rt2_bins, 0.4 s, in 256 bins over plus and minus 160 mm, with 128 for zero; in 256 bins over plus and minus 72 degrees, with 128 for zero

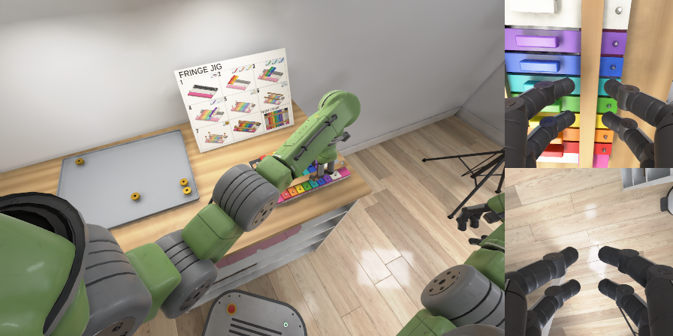R 423 -485 117, 0 0 -100, 91 42 0, 18, tips 18 -17 147, 18 17 146, -18 17 146, -18 -17 146. L 558 -80 75, 2 1 -100, -79 -61 -2, 27, tips 18 22 147, 18 -21 147, -18 -21 147, -18 22 147. Base. Camera 105 15 651, 58 14 -81, 24 -97 0

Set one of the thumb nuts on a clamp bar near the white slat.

0 128 128 128 128 128 128 218 128 128 128 128 128 128 128 128 128 128 128 128 128 128 134 128 128 128 201 128 128 128 128 128 128 128 128 128 128 128 128 128 128 128
